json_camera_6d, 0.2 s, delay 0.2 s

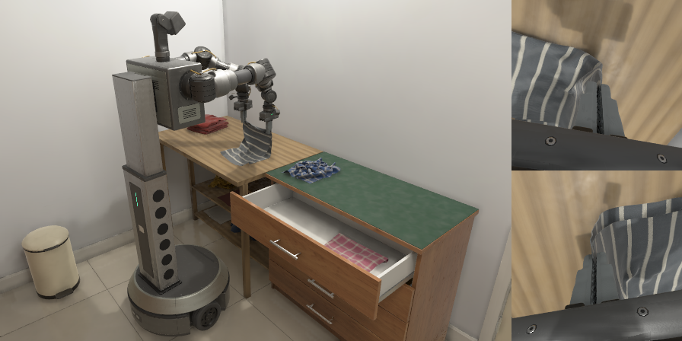R 75 -222 2289, 2 91 41, -71 30 -64, 3. L -73 -300 2417, 2 91 41, 71 -30 64, 3. Base. Camera 1670, -2 -91 -41
{"right": {"position": [0.075, -0.222, 2.289], "rotation": [0.703, 0.282, -0.653, -0.711, 0.300, -0.636], "gripper": 0.003}, "left": {"position": [-0.073, -0.300, 2.417], "rotation": [-0.704, -0.282, 0.651, 0.710, -0.303, 0.636], "gripper": 0.003}, "base": [0.000, 0.000, 0.000]}

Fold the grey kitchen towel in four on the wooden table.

{"right": {"position": [0.051, -0.205, 2.270], "rotation": [0.710, 0.278, -0.647, -0.704, 0.303, -0.642], "gripper": 0.000}, "left": {"position": [-0.099, -0.280, 2.398], "rotation": [-0.711, -0.280, 0.645, 0.703, -0.306, 0.642], "gripper": 0.000}, "base": [0.000, 0.000, 0.000]}
